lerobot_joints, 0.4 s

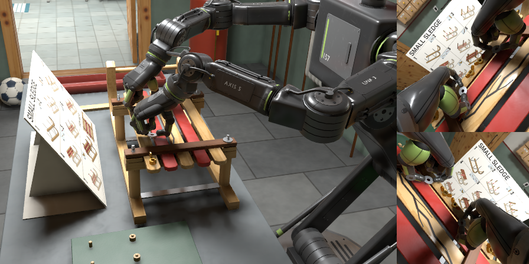R joints 85 24 -84 75 65 -61 34, 633 -69 147, -1 -1 -100, 93 36 -1, 9, tips 18 30 107, 18 63 107, 6 45 63, -10 42 56, -22 42 51. L joints 80 26 -77 77 60 -65 33, 630 79 147, -1 0 -100, -94 34 0, 9, tips 18 -30 107, 18 -63 108, 7 -45 62, -10 -42 56, -22 -42 51. Torso joints 399. Base. Camera 791 1019 703, -25 -83 -49, -96 26 4
{"right_j1.pos": 85.0, "right_j2.pos": 24.4, "right_j3.pos": -84.1, "right_j4.pos": 75.3, "right_j5.pos": 64.6, "right_j6.pos": -61.2, "right_j7.pos": 34.2, "right_grip.pos": 9, "right_thumb_x.pos": 17.6, "right_thumb_y.pos": 29.8, "right_thumb_z.pos": 106.9, "right_index_x.pos": 18.0, "right_index_y.pos": 62.6, "right_index_z.pos": 107.2, "right_middle_x.pos": 6.5, "right_middle_y.pos": 44.8, "right_middle_z.pos": 63.1, "right_ring_x.pos": -10.3, "right_ring_y.pos": 42.2, "right_ring_z.pos": 56.0, "right_little_x.pos": -22.1, "right_little_y.pos": 42.0, "right_little_z.pos": 50.9, "left_j1.pos": 80.4, "left_j2.pos": 25.7, "left_j3.pos": -76.6, "left_j4.pos": 77.0, "left_j5.pos": 60.4, "left_j6.pos": -64.9, "left_j7.pos": 33.1, "left_grip.pos": 9, "left_thumb_x.pos": 17.8, "left_thumb_y.pos": -30.1, "left_thumb_z.pos": 106.5, "left_index_x.pos": 18.4, "left_index_y.pos": -62.8, "left_index_z.pos": 108.1, "left_middle_x.pos": 6.7, "left_middle_y.pos": -44.8, "left_middle_z.pos": 62.4, "left_ring_x.pos": -9.9, "left_ring_y.pos": -41.9, "left_ring_z.pos": 56.3, "left_little_x.pos": -21.8, "left_little_y.pos": -41.5, "left_little_z.pos": 51.4, "t1.pos": 399.4, "forward.pos": 0.0, "left.pos": 0.0, "turn_left.pos": 0.0}

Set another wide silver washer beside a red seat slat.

{"right_j1.pos": 84.2, "right_j2.pos": 24.5, "right_j3.pos": -84.2, "right_j4.pos": 75.1, "right_j5.pos": 64.1, "right_j6.pos": -60.4, "right_j7.pos": 34.2, "right_grip.pos": 0, "right_thumb_x.pos": 17.9, "right_thumb_y.pos": 34.1, "right_thumb_z.pos": 104.8, "right_index_x.pos": 18.8, "right_index_y.pos": 58.5, "right_index_z.pos": 105.4, "right_middle_x.pos": 6.5, "right_middle_y.pos": 44.8, "right_middle_z.pos": 63.0, "right_ring_x.pos": -10.5, "right_ring_y.pos": 42.1, "right_ring_z.pos": 56.3, "right_little_x.pos": -21.7, "right_little_y.pos": 41.8, "right_little_z.pos": 51.1, "left_j1.pos": 79.6, "left_j2.pos": 25.8, "left_j3.pos": -76.7, "left_j4.pos": 76.9, "left_j5.pos": 59.9, "left_j6.pos": -64.2, "left_j7.pos": 33.0, "left_grip.pos": 0, "left_thumb_x.pos": 17.7, "left_thumb_y.pos": -33.8, "left_thumb_z.pos": 104.2, "left_index_x.pos": 19.1, "left_index_y.pos": -57.4, "left_index_z.pos": 105.1, "left_middle_x.pos": 6.7, "left_middle_y.pos": -44.8, "left_middle_z.pos": 62.3, "left_ring_x.pos": -10.0, "left_ring_y.pos": -41.8, "left_ring_z.pos": 56.4, "left_little_x.pos": -21.3, "left_little_y.pos": -41.1, "left_little_z.pos": 51.7, "t1.pos": 399.4, "forward.pos": 0.1, "left.pos": -0.1, "turn_left.pos": 0.0}
